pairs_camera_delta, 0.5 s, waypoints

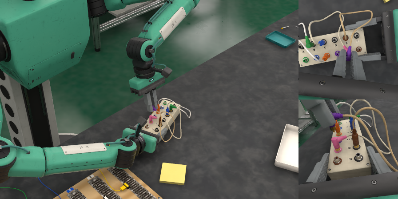R 14 97 1571, 44 -31 84, 89 29 -35, 70. L 10 25 1544, 18 87 46, -74 42 -52, 9. Camera 1103, 0 -77 -63

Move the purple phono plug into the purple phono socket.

R: position x=+0 y=+4 z=+3 rotation rx=+0.0 ry=+0.0 rz=+0.2 grip=-10 | L: position x=+9 y=+4 z=+35 rotation rx=+0.0 ry=-0.8 rz=-0.6 grip=-9
